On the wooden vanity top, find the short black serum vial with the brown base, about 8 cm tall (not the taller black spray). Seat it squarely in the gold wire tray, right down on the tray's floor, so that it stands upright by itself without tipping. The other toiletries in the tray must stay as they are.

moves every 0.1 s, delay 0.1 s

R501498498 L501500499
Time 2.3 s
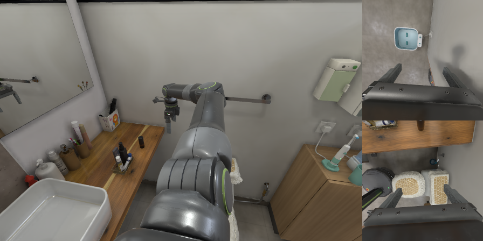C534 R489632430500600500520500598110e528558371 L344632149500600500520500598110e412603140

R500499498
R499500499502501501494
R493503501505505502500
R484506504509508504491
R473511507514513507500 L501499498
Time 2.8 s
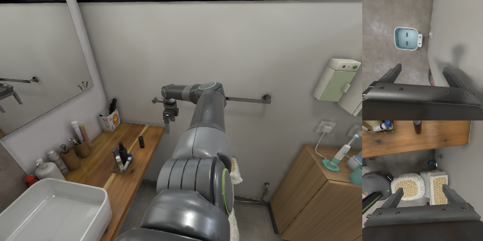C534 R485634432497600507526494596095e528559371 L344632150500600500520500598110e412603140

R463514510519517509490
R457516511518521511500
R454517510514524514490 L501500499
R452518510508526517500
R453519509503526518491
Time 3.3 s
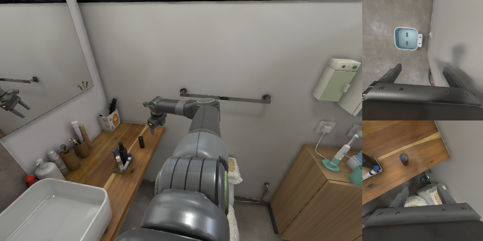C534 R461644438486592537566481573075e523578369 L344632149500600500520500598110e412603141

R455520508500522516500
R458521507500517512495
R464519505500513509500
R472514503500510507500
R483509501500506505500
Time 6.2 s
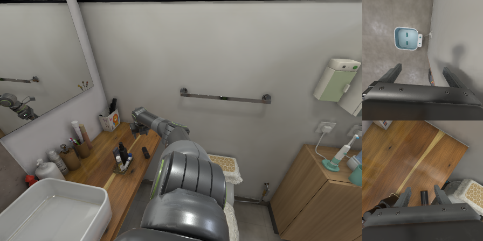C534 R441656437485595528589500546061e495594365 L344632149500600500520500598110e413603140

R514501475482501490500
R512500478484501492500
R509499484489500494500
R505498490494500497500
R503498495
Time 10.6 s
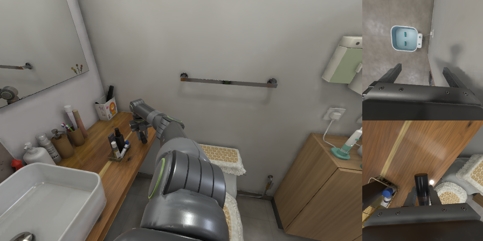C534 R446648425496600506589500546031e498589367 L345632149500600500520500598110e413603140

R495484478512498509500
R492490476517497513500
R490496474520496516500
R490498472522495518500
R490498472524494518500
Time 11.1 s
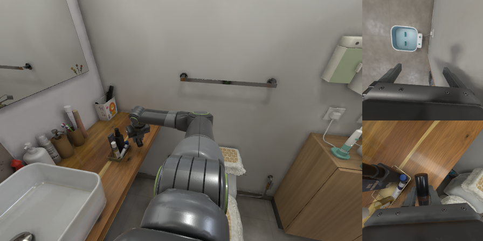C534 R441644413472588538585505552031e525583368 L344632149500600500520500598110e412603140

R490498472524494518500
R490498471524494519500
R490496471524494519500
R490494472524495518500
R491494473524496518500
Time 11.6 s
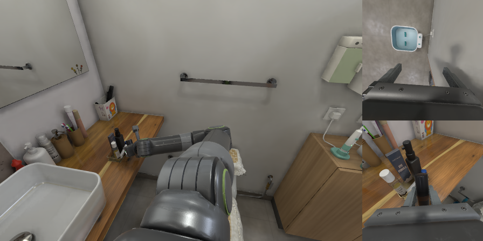C534 R435643397442549565577506564031e538601355 L344632150500600500520500598110e412603141

R493495473523496517500
R494495474522496515500
R495495476521496514500
R495498477517496512500
R496506478511497507500
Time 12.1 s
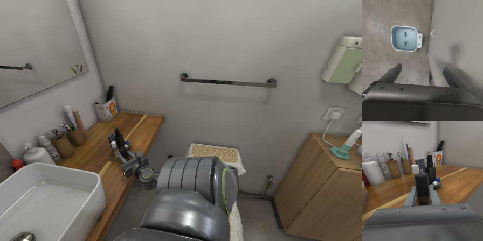C534 R431642384429505571571501571031e541624332 L344632150500600500520500598110e412603141

R497513482505499503500
R499514491
R501512498
R501508500
R501504500
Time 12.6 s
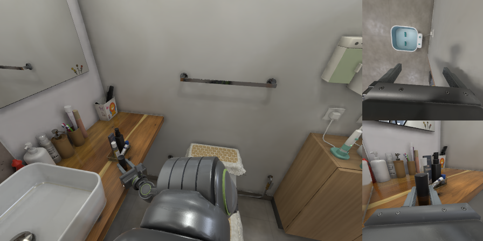C534 R430649379429500570570499571031e539630323 L344632150500600500520500598110e412603141

hold
R501501500500500500500
hold
hold
R501500500500500500500
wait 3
R501499500
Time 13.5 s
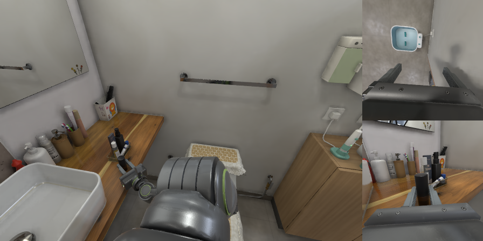C534 R430649379429499570570499571031e538631323 L344632150500600500520500598110e412603141

hold
hold
hold
R501499500500500500515
hold
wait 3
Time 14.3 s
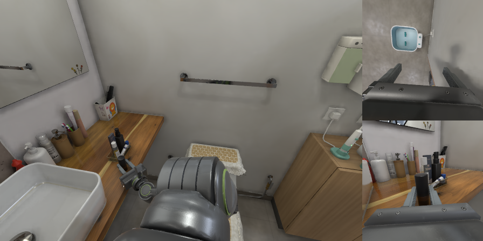C534 R430649379429499570570499571044e539631323 L344632150500600500520500598110e412603141

hold
hold
R501500500499500499500
R502501500496500496500
R502499500492500492500
R503497499488500489500
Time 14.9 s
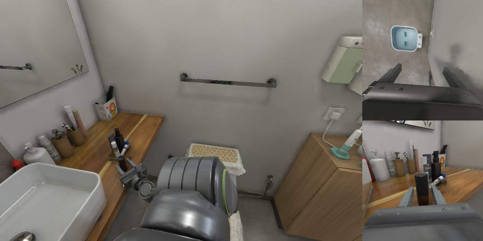C534 R431649379429506570570499571046e540629326 L344632150500600500520500598110e412603141

R503495498486500486500
R503496497485500485500
R503496496485500485500
R504496496485500484500
R503496497484500484500
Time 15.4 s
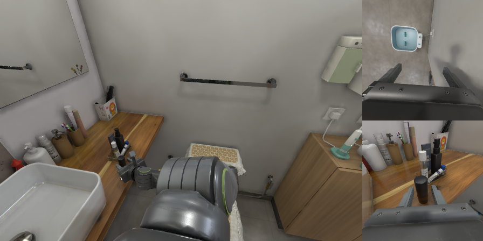C534 R432646378435542564570500571046e540617342 L344632150500600500520500598110e412603141

R503496497484500485500
R502496498485500485500
R501497500485500484500
R500497500484500484500
R500496500484500485500
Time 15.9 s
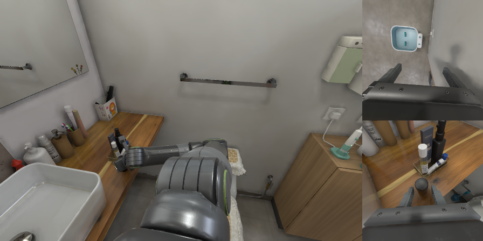C534 R432645377453575547570499571046e530601359 L344632150500600500520500598110e412603141

R501495499485500485500
R501495499486500485500
R501496499488500488500
R501497499492500493500
R501498498496500496500
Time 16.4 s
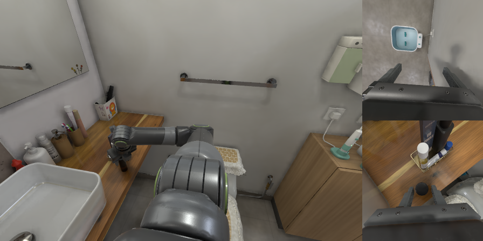C534 R432643377474593525570500572046e520595364 L344632150500600500520500598110e412603141

hold
hold
hold
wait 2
R502499500
hold
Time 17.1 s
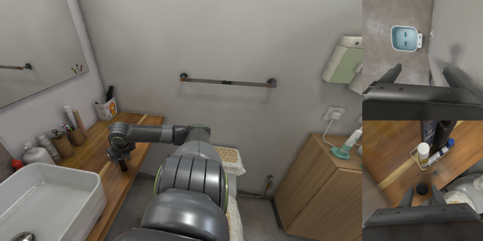C534 R432643377477595523570500572046e519596364 L344632150500600500520500598110e412603141

R501499500
hold
hold
R501497499
R501496498500500500472
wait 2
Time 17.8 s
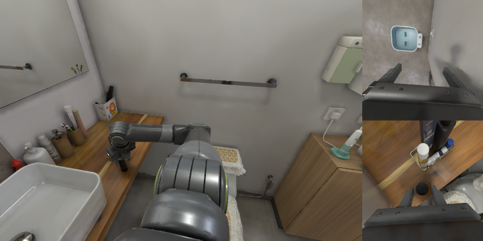C534 R432642377477595523570500572046e519595364 L344632150500600500520500598110e412603141

hold
hold
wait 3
R501496499
R501492499500499501500
R501483499500496501500
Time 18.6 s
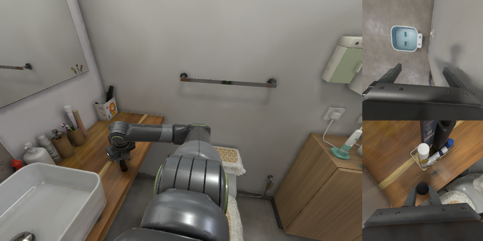C534 R432641377477595523570500572031e519594365 L344632150500600500520500598110e412603141

R499473499500493500500
R491462500500491500500
R481458502500489501500
R467470506501488501500
R458485509501489501500
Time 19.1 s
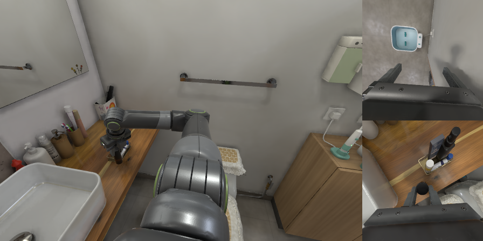C534 R426624378472594519557500582031e511585370 L344632150500600500520500598110e412603141

R462495517500492500500
R474498525500495500500
R489499528
R501499526
R505499517
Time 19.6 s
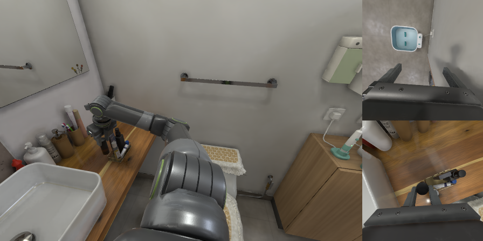C534 R412623390471594515548501588031e498590367 L345632150500600500520500598110e413603140

R504499508
hold
R500499500
hold
hold
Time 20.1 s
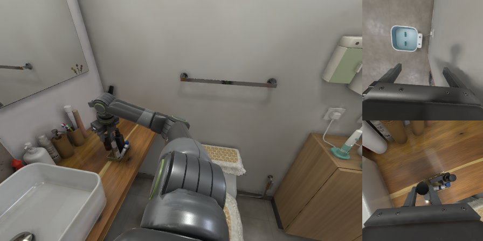C534 R412623393470594516548501588031e497590367 L344632150500600500520500598110e413603141

hold
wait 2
R503501500
R504505502501501500500
R504512503
R504517503500501499500
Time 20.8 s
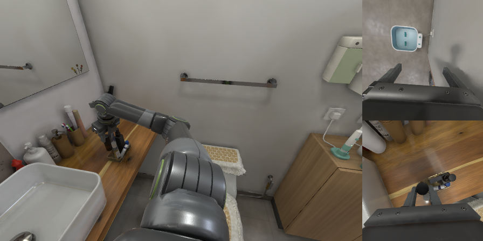C534 R413625394471594517549500587031e498591367 L344632150500600500520500598110e413603141

R503519501
R502519500
R501519499
R501518499
R501515499
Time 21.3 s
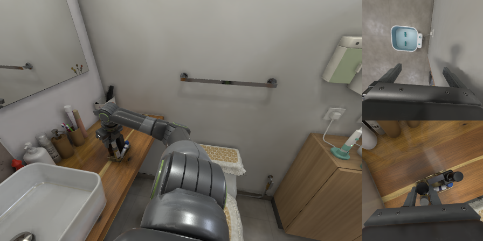C534 R413636395472594516549500587031e498597364 L344632150500600500520500598110e413603140

R501510499
R501507499
R501505499
hold
hold
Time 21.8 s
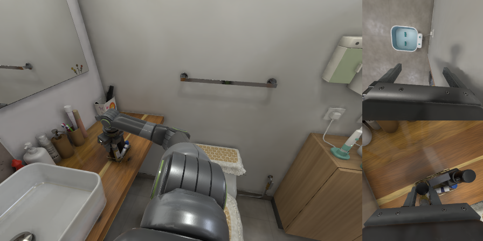C534 R413641395471594517549500587031e498600363 L344632150500600500520500598110e413603141

hold
R501499499500500500500
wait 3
R501499500500500500510
R501499500500500500507
hold
R501499499
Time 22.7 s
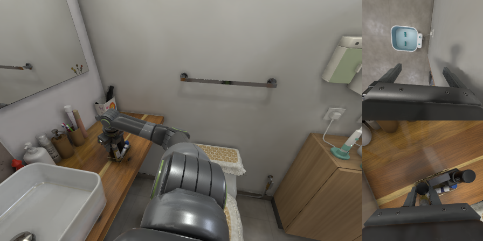C534 R413641395472594517549499587039e498600363 L344632150500600500520500598110e413603141

hold
R501498499
R502496498
R502489498
R501480499
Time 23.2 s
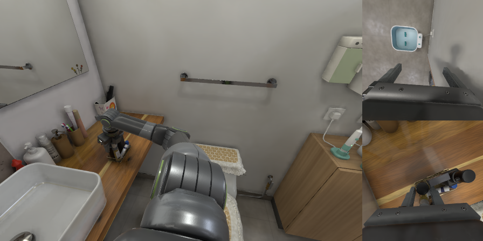C534 R414640395472594517549500587038e499598363 L344632150500600500520500598110e413603141

R500470500
R501462499500500500522
R504457495
R508456491
R512465487
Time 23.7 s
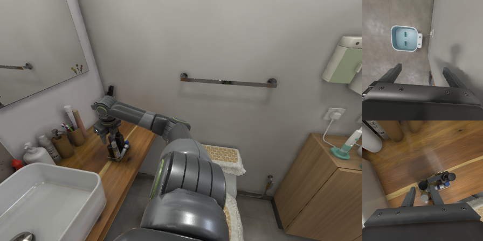C534 R414622394472594517549499587046e500586369 L345632150500600500520500598110e413603140

R514477484
R511488487
R506494493
R503498497
hold
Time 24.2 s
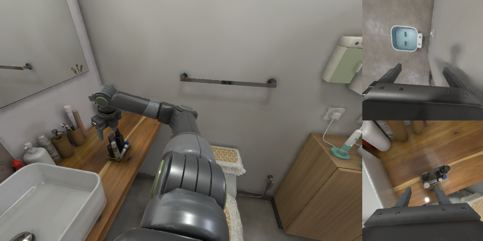C534 R419613388472594517549499587060e505580371 L344632150500600500520500598110e412603141

hold
hold
hold
hold
hold
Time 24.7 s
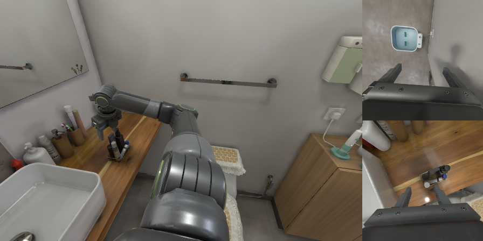C534 R419613388472594517549499587060e505579371 L344632150500600500520500598110e412603141

hold
hold
hold
hold
hold
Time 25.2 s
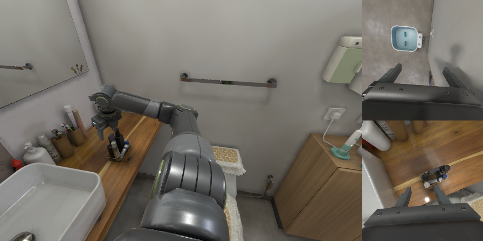C534 R419613388472594517549499587060e505580371 L344632150500600500520500598110e413603141

done
